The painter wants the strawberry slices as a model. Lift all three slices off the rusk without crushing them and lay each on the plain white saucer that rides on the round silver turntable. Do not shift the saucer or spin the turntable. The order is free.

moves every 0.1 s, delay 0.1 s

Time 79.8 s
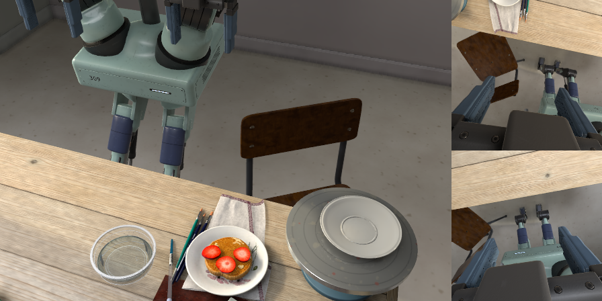C542 R414602460500600500405500532094e381547527 L489598438500600500405500532094e503544511

hold
R500497499 L500496499
R500489499e499489499 L499489498e500490499
R500482498e497478498 L499482498e501480499
R500479498e495472498 L499480498e501474500
R499487499e495477499 L500488499e501480502
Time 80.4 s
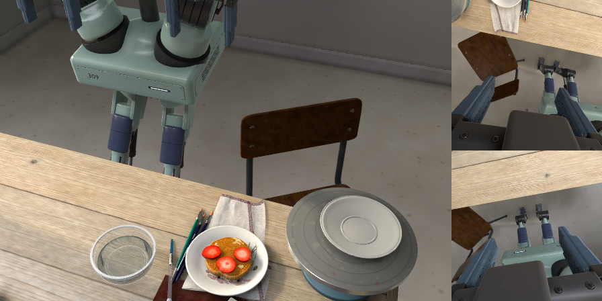C542 R414598459500600499405500532094e381544527 L489594437500600500405500532094e503542511

R500496502 L501496501
hold
hold
hold
hold
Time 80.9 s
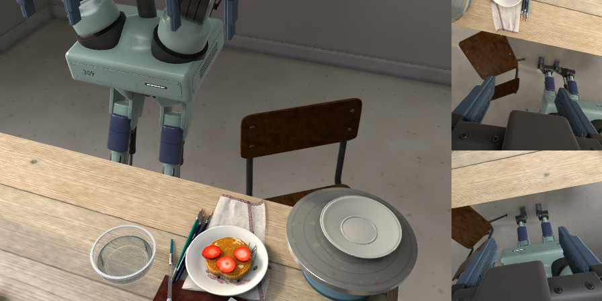C542 R414596460500600500405500532094e380539526 L489592438500600500405500532094e503537511

L499500499
L500502498500499500460
L502505495500497500460
R500500500 L505511487499493500460
L508519478499488499486
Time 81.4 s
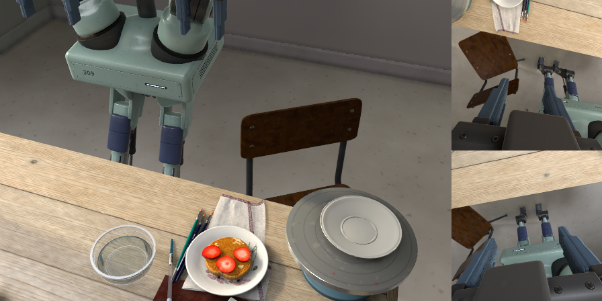C542 R414596460500600500405500532094e380539526 L489593437500600500405500530043e503537510

L510527471498484499500
L511532467498480499500
L512533467498478499500
L511533467498477499500
L511533469498477499500
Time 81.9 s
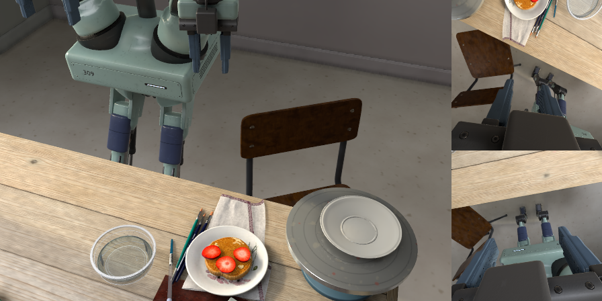C542 R414596460500600500405500532094e380539526 L494605424502600498400502504041e502539500

L511532471497477498500
L510531472497477498500
L510531473497477498500
L509531473498477499500
L509531474498477499500
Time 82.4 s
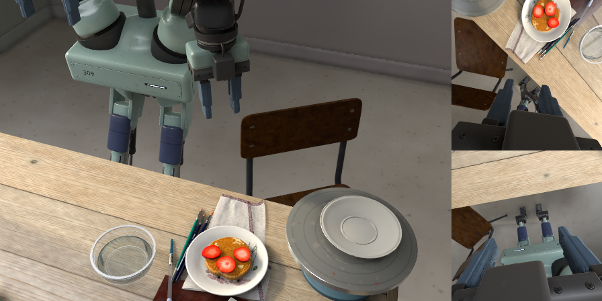C542 R414596460500600500405500532094e380539526 L498619411505600496405504469041e500544488

L509530475498477499500
L509530475497477499500
L509531475497477499500
L509532475497477498500
L509532476498478498500
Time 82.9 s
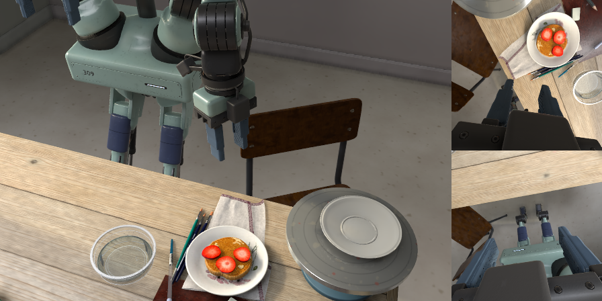C542 R414596460500600500405500532094e380539526 L502632400508600495422503438041e498552476

L509533476498478498500
L509533475498477499500
L509535475497477499500
L509536475497477499500
L510539475497477498500
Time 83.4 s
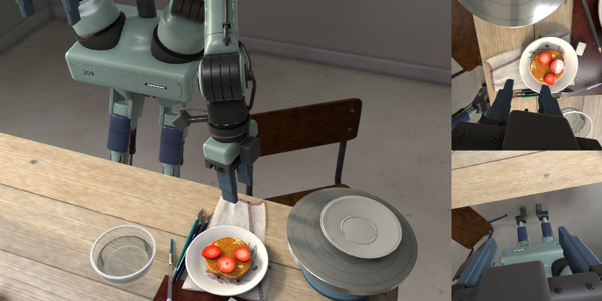C542 R414596460500600500405500532094e380539526 L506647389512599496448503415041e495564464

L509540475498478499500
L509541476498480499500
L507536480498483499500
L505528486498487499500
L503518492499492499500
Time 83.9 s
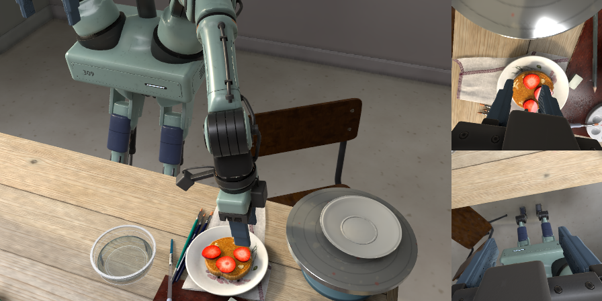C542 R414596460500600500405500532094e380539526 L509664379515599497476501403041e492582452

L501509496
hold
hold
hold
L500505499499499500500
L501511498499498500500
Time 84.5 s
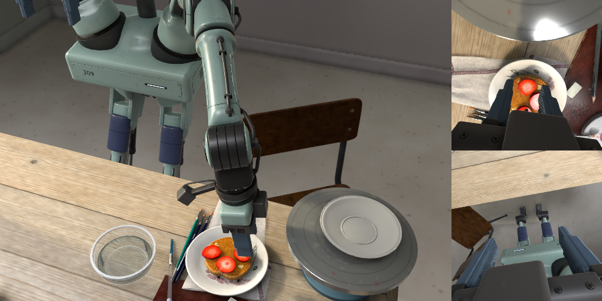C542 R414596460500600500405500532094e380539526 L510667378516599497481500402041e492587450

L501517498499497500500
L501518498500497500500
L500516499500497500500
L500514500
L500510500
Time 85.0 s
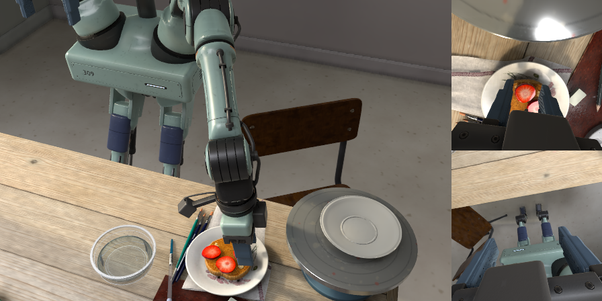C542 R414596460500600500405500532094e380539526 L510674377516599497485500401041e492591449

L500507500
hold
L500501500
hold
hold
L500500500500500500497
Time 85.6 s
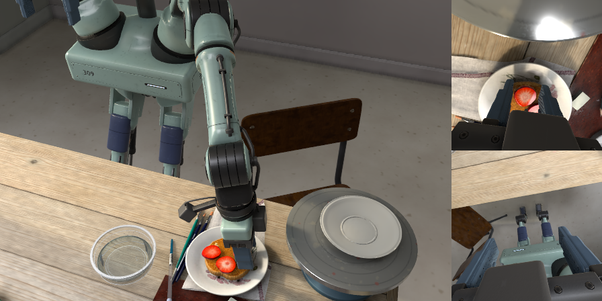C542 R414596460500600500405500532094e380539526 L510676377516599497486500401041e492593448

hold
hold
L500500500500500500497
hold
L500500500500500500497
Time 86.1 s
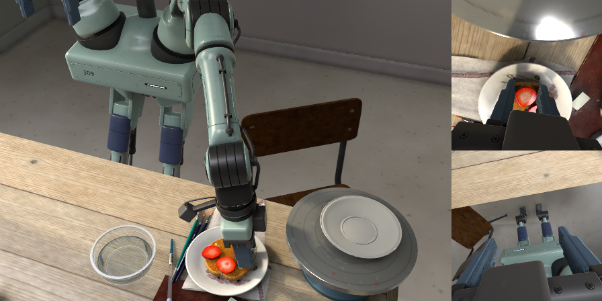C542 R414596460500600500405500532094e380539526 L510676377516599497486500401035e492593448

hold
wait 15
L500496500
L500491500
L502482500500501500500
L504475500499502500500
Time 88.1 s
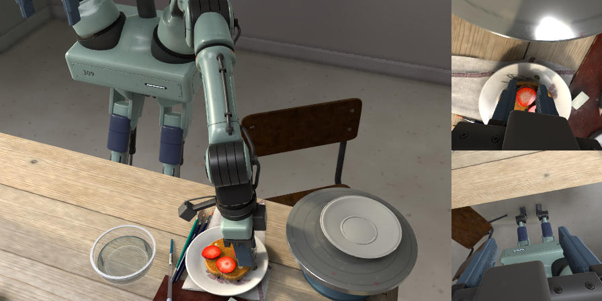C542 R414596460500600500405500532094e380539526 L510675377516599497486500401032e492592449

L509466499498503499500
L514458499497504499500
L524452499496505498500
L535450499495507498500
L547454498495508497500
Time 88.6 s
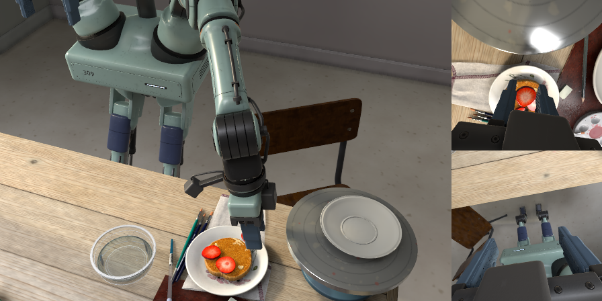C542 R414596460500600500405500532094e380539526 L515660376517598493481497402032e494583452

L555460498494509497500
L561471498494509497500
L564481498494508497500
L560494498495507497500
L552504498496506497500
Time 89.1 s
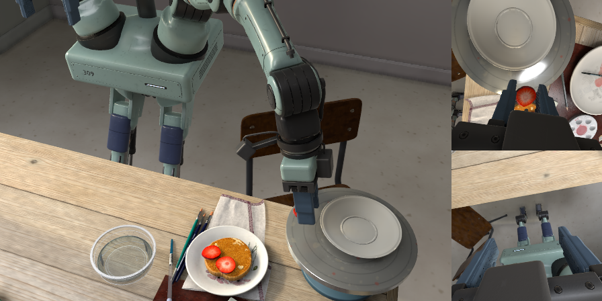C542 R414596460500600500405500532094e380539526 L538644376519597483468489406032e504579457

L538509498
L525510499498502499500
L513506500
L505503500
hold
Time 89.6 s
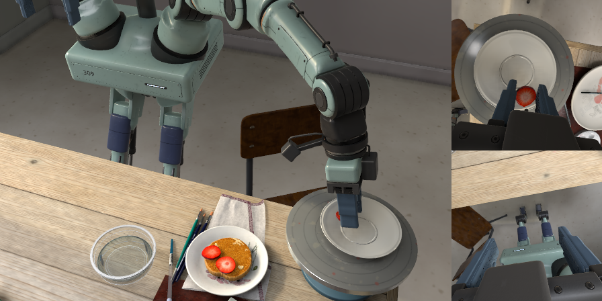C542 R414596460500600500405500532094e380539526 L554647375520595478463486408032e512586457

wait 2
L500500500
L501504499
L502512499
L502518498
L502518498
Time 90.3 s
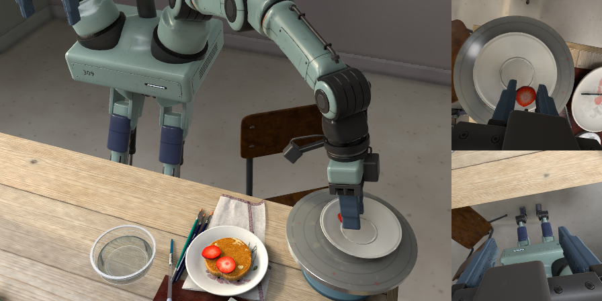C542 R414596460500600500405500532094e380539526 L555648375520595477463486408032e512588456

L502513498
L501508499
L501505500
hold
hold
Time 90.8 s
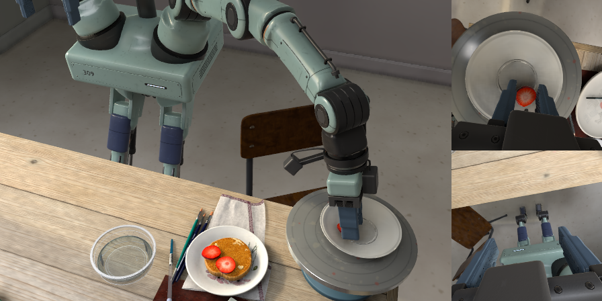C542 R414596460500600500405500532094e380539526 L555654374520595477463486408032e513591455

L500500500
hold
hold
L500500500500501500506
hold
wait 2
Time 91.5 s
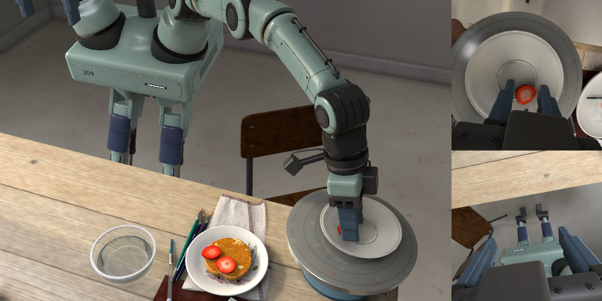C542 R414596460500600500405500532094e380539526 L555654374520595477462486409038e513591455

L499497500
L497492501
L491485501500501500500
L481480501501503500500
L466480499503507500500
L450486497504512500500
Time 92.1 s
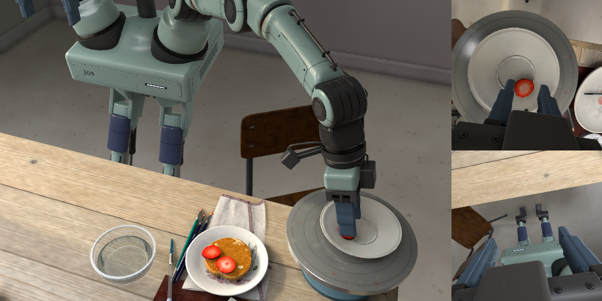C542 R414596460500600500405500532094e380539526 L553650374520595477461486409038e511586456

L440496496505515500500
L435506495505518500500
L435516494506519500500
L437523494506519500500
L441530494507519500500
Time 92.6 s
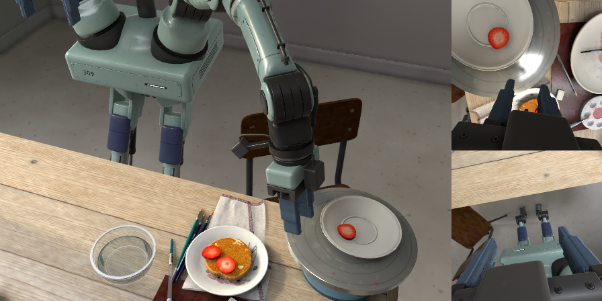C542 R414596460500600500405500532094e380539526 L528648373515597480442492419038e502578456

L445535495506518500500
L452539496505516500500
L462539496504513500500
L474533497503510500500
L484525498502507500500
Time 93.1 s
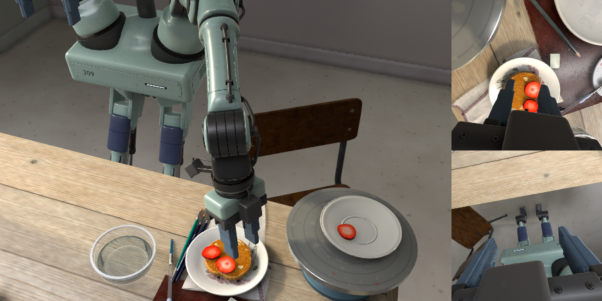C542 R414596460500600500405500532094e380539526 L505663371511598485423499436038e493584451

L492516499501504500500
L496508500
hold
hold
hold
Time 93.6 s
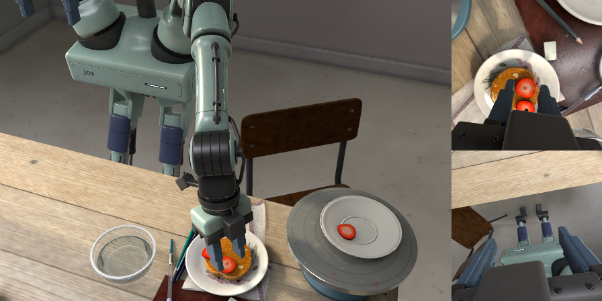C542 R414596460500600500405500532094e380539526 L501670370510598486419500442038e491589450

L501506500500500501504
L501512499
L501516499
L500514499
L500510500
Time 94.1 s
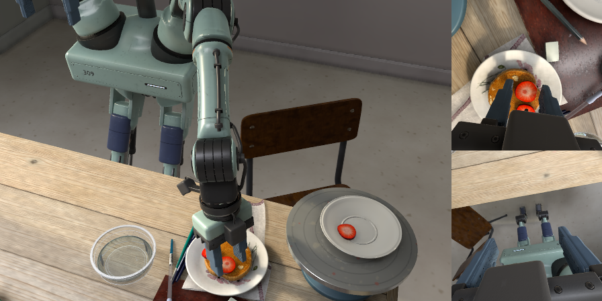C542 R414596460500600500405500532094e380539526 L501674370510599486419500442042e492591449

L500506500
L500504500
hold
hold
hold
L500501500500500500497
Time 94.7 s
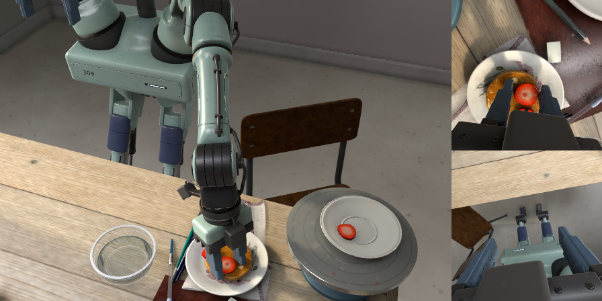C542 R414596460500600500405500532094e380539526 L501676370510599486419500442042e491592449

L500501500500500500496
hold
L500501500500500500497
hold
hold
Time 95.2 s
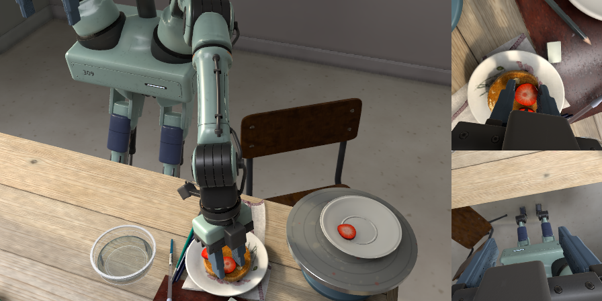C542 R414596460500600500405500532094e380539526 L501676370510599486419500442035e491592449

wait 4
L500501500500500500497
L499501500500500500496
L499501500500500500509
L500501500500500500497
L500501500
hold
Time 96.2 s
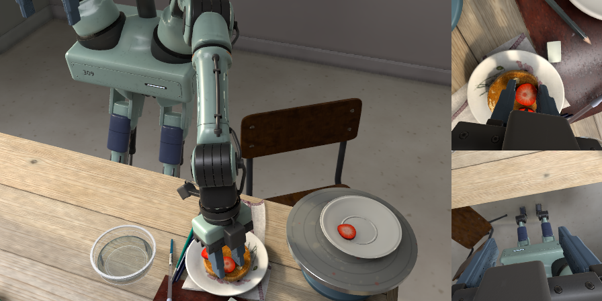C542 R414596460500600500405500532094e380539526 L501676370510599486419500442033e491592449

L500501500500499500496
L500501499500499500509
L500501499500500500497
L500501500500500500496
L500501500500500500509
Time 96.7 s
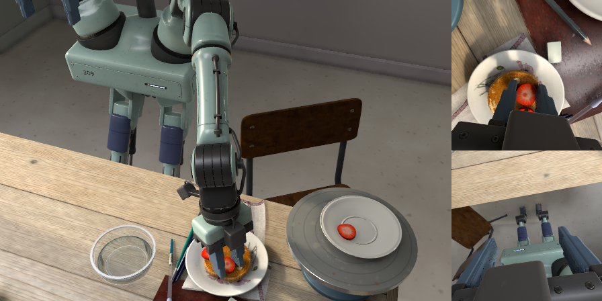C542 R414596460500600500405500532094e380539526 L501676370510599486419500441031e491593448

L500501500500500500497
hold
L500501500500500500496
L500501500500500500509
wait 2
L500497500
L501492500
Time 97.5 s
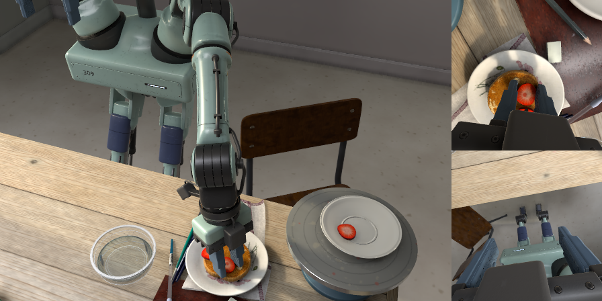C542 R414596460500600500405500532094e380539526 L501676370510599486419500441029e491593448

L503483500
L506474500499500500500
L513466500498500499500
L521461500497499498496
L534458501496499497509
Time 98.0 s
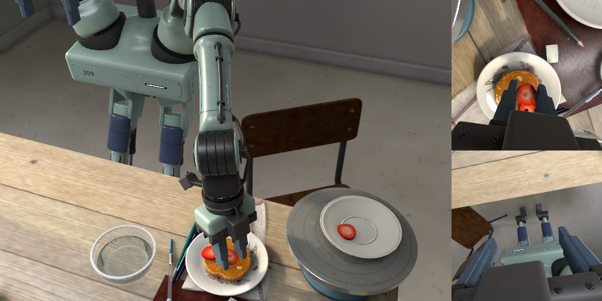C542 R414596460500600500405500532094e380539526 L503669370510598485419500441030e492588450

L545458502496499496500
L555462503495499495500e524482514
L561468503495499495500
L566475503494499495500
L568480502494499495500
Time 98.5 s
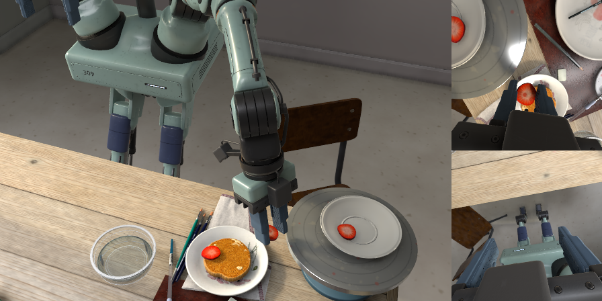C542 R414596460500600500405500532094e380539526 L522651371516596479420501440030e500579455

L570486503494499494500
L568493503494499494500
L562500503495499495500
L553505502496499497500
L539507501497500498500
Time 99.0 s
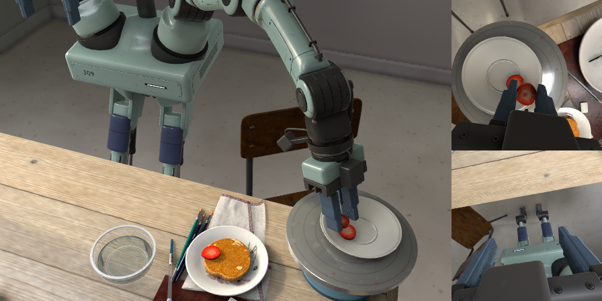C542 R414596460500600500405500532094e380539526 L552646372524593471421501439030e511582458

L526508501498500498500
L514506500
hold
hold
hold
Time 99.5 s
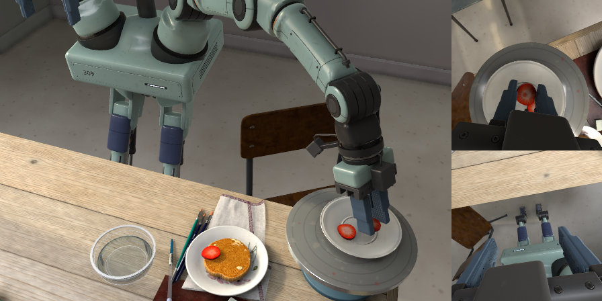C542 R414596460500600500405500532094e380539526 L563649372526591469421502439030e516588458

L500505500
L500510499
L501513499
L501512498
L501509498
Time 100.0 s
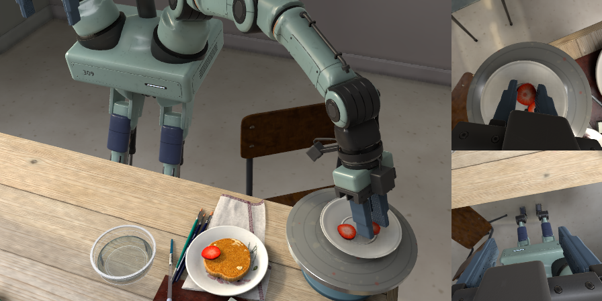C542 R414596460500600500405500532094e380539526 L563651372526591469421502439030e516589458

L501506499
hold
hold
hold
hold
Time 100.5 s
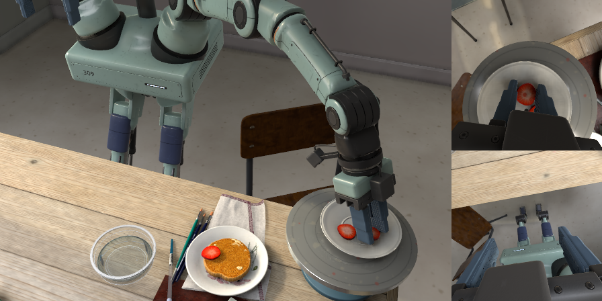C542 R414596460500600500405500532094e380539526 L564654372526591469421502439030e516591457

L500500499500500500510
hold
hold
hold
L499497501
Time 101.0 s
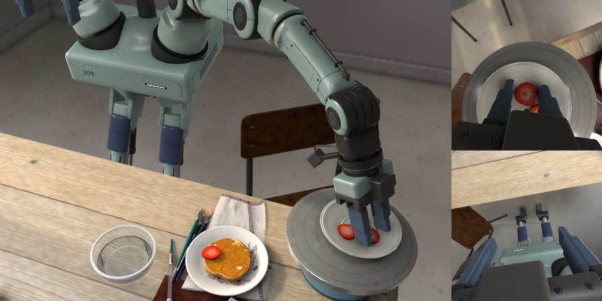C542 R414596460500600500405500532094e380539526 L564654371526591469421502439040e516592457

L497492502
L490485503501501501500
L480479504502504501500
L465479505503507502500
L450485505504511502500
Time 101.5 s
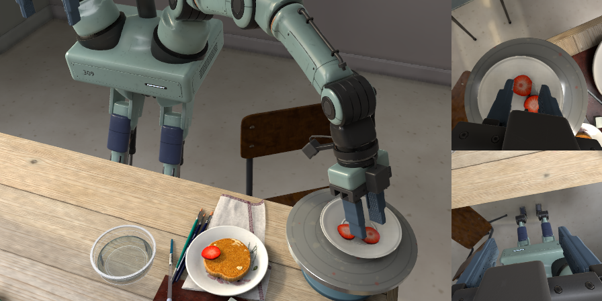C542 R414596460500600500405500532094e380539526 L560649372525592469420502441040e515587458

L438495505505513502500
L433504504506515503500
L432511503507516503500
L433516502507518503500
L433520501507518503500
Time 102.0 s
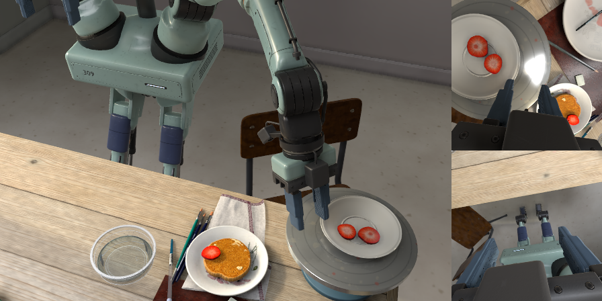C542 R414596460500600500405500532094e380539526 L533648374515595473409503459040e508574461

L434524501507518504500
L436528502507517504500
L439531502507516503500
L445532501506515503500
L454531501505512502500
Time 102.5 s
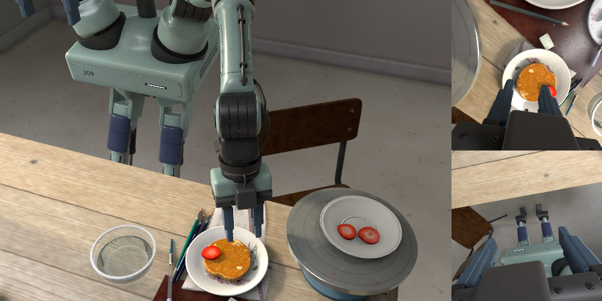C542 R414596460500600500405500532094e380539526 L505660375505598480401501484040e500575458

L466528501503509502500
L478522501502506501500
L488515500
L495507500
hold
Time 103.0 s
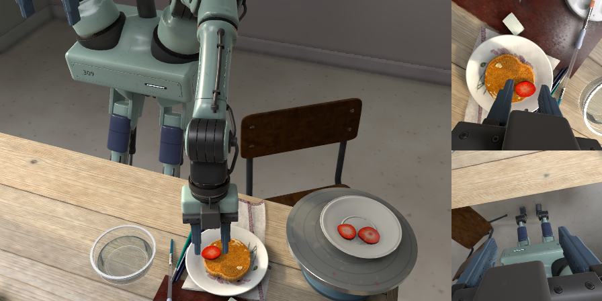C542 R414596460500600500405500532094e380539526 L493670376501599484400500495040e495581453

hold
hold
L501507500500501500505
L501514500
L501518501
L501514500
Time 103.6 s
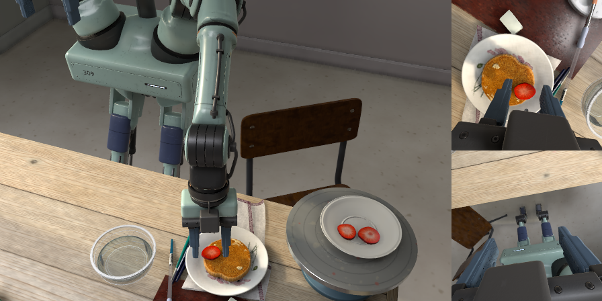C542 R414596460500600500405500532094e380539526 L493673376501599484400500496045e495582453

L501510501
L500507500
hold
hold
hold
L500501500500500501497
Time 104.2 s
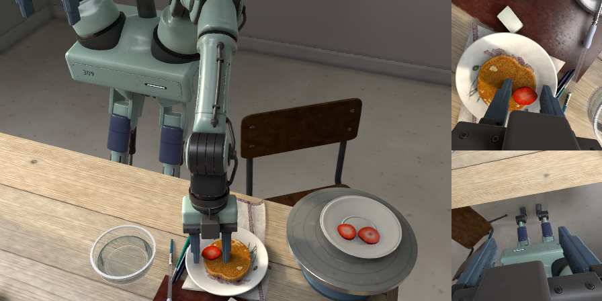C542 R414596460500600500405500532094e380539526 L493676376501599484400500496045e495584452

L500501500500500501496
hold
L500501500500500500497
hold
L500501500500500500497
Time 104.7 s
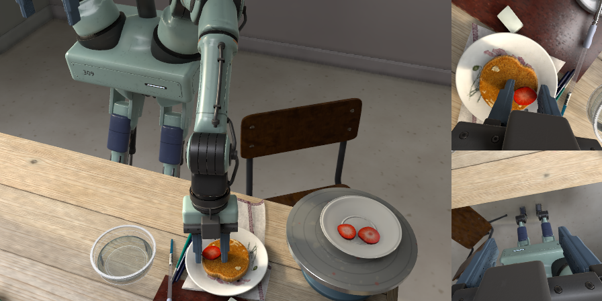C542 R414596460500600500405500532094e380539526 L493676376500599484400500496038e496584452

hold
hold
hold
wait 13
L500497500
L501493500
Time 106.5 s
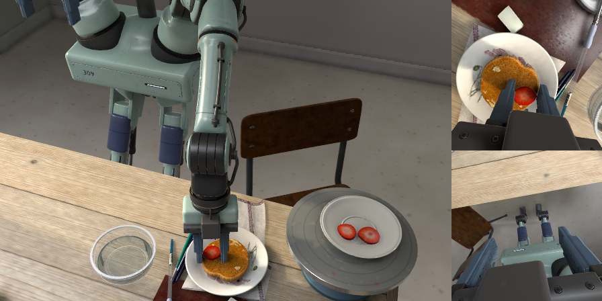C542 R414596460500600500405500532094e380539526 L493676376500599484400500496035e496584452

L504486500
L509480500
L517474501
L524470502499501500500
L533466503498501500500
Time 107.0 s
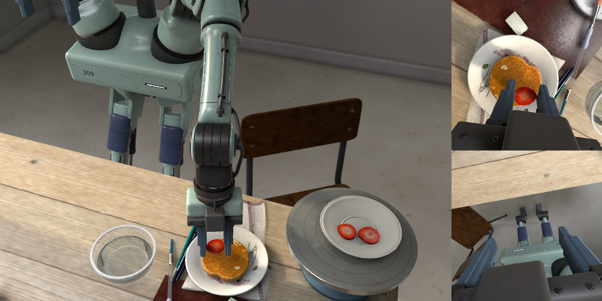C542 R414596460500600500405500532094e380539526 L496670376500599484400500496035e497581454

L540465504498502500500
L548465504497502500500
L553467505497502500500
L556470505497502500500
L558473505497502500500
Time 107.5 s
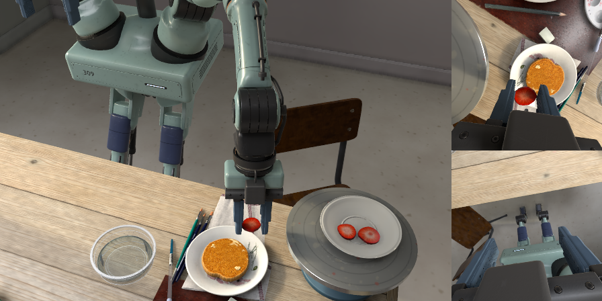C542 R414596460500600500405500532094e380539526 L514655377500598480400500499035e505574460

L559477505497502500500
L561481505497502500500
L561487506497502500500
L561493506497501500500
L555501505497501500500
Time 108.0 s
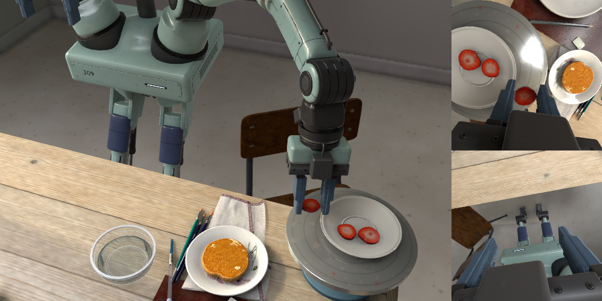C542 R414596460500600500405500532094e380539526 L539646379499597476400499502035e516577463

L546507504
L532510503498501500500
L521509502
L510506501
hold
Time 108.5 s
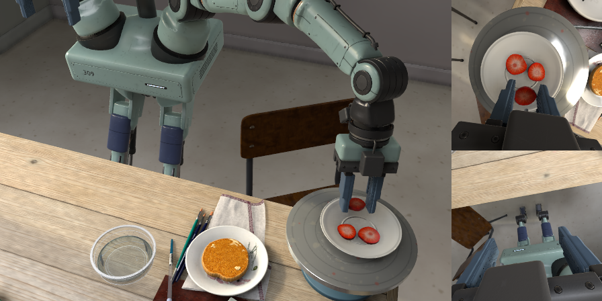C542 R414596460500600500405500532094e380539526 L558648381498596473400499504035e523587463

hold
hold
L500505499
L500509498
L500513497
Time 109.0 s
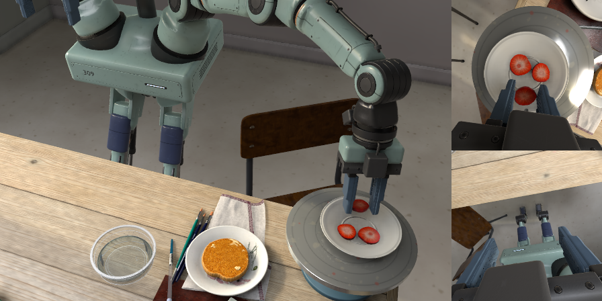C542 R414596460500600500405500532094e380539526 L559648381498596472400499504035e524588463

L500512497
L500509498
L500506499
hold
L500502500
